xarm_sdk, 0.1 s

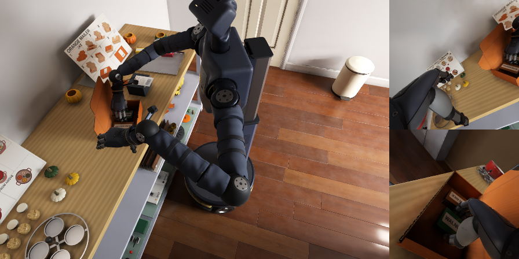R 544 -117 884, 0 0 -100, 12 99 0, 50, tips 16 13 124, 20 78 125, 3 77 125, -12 76 121, -27 77 109. L 482 290 1187, 24 -11 -97, -88 39 -26, 96, tips 15 12 123, 21 -106 124, 4 -107 125, -12 -107 122, -28 -104 102. Base. Camera 250 818 1951, -6 -59 -81, -99 14 -3
right.set_servo_cartesian([543.8, -117.4, 884.2, 180.0, 0.0, 173.3])
right.set_gripper_position(439)
right.move_thumb(16.4, 12.6, 124.4)
right.move_index(20.4, 77.6, 125.3)
right.move_middle(3.2, 76.8, 125.2)
right.move_ring(-11.7, 76.5, 121.1)
right.move_little(-27.2, 77.2, 109.4)
left.set_servo_cartesian([481.8, 290.3, 1187.3, -164.9, 0.0, -113.7])
left.set_gripper_position(850)
left.move_thumb(15.4, 11.8, 122.7)
left.move_index(20.7, -105.9, 124.0)
left.move_middle(4.0, -106.6, 125.1)
left.move_ring(-12.3, -106.9, 121.8)
left.move_little(-28.4, -104.2, 102.3)
base.move(0.0, 0.0, 0.0)

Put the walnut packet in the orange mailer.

right.set_servo_cartesian([544.2, -117.3, 873.6, 180.0, 0.1, 173.3])
right.set_gripper_position(309)
right.move_thumb(16.4, 30.1, 122.4)
right.move_index(20.5, 68.6, 124.3)
right.move_middle(3.3, 71.5, 123.7)
right.move_ring(-11.5, 75.5, 120.9)
right.move_little(-27.2, 77.1, 109.4)
left.set_servo_cartesian([481.3, 290.3, 1187.4, -164.9, 0.0, -113.7])
left.move_thumb(15.4, 11.9, 122.7)
left.move_index(20.8, -105.8, 124.1)
left.move_middle(4.3, -106.8, 125.4)
left.move_little(-28.3, -104.4, 102.4)
